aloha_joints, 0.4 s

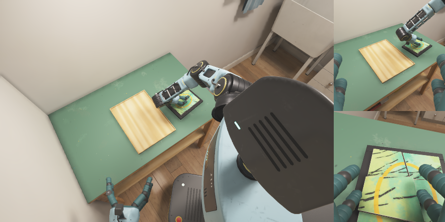R joints 23 54 -68 66 37 -91 -122, 245 -558 47, -50 -64 -58, -83 55 9, 72, tips 19 -44 131, 19 44 131, -19 44 130, -19 -45 130. L joints -6 44 -9 137 93 -58 44, 353 53 389, 16 -92 -34, -98 -17 0, 112, tips 19 66 131, 19 -66 131, -19 -66 131, -19 66 131. Torso joints 861. Base. Camera 212 131 1047, 9 -49 -87, -99 -17 -1
[-0.100, 0.775, -0.158, 2.387, 1.618, -1.009, 0.773, 1.00, 0.019, 0.066, 0.131, 0.019, -0.066, 0.131, -0.019, -0.066, 0.131, -0.019, 0.066, 0.131, 0.395, 0.937, -1.188, 1.151, 0.637, -1.592, -2.125, 0.64, 0.019, -0.044, 0.131, 0.019, 0.044, 0.131, -0.019, 0.044, 0.130, -0.019, -0.045, 0.130, 0.861, 0.000, 0.000, 0.000]

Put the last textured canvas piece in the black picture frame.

[-0.099, 0.775, -0.158, 2.387, 1.618, -1.009, 0.773, 1.00, 0.019, 0.066, 0.131, 0.019, -0.066, 0.131, -0.019, -0.066, 0.131, -0.019, 0.066, 0.131, 0.395, 0.930, -1.189, 1.140, 0.635, -1.585, -2.127, 0.65, 0.019, -0.044, 0.131, 0.019, 0.044, 0.131, -0.019, 0.036, 0.131, -0.019, -0.037, 0.131, 0.861, 0.000, 0.000, 0.000]
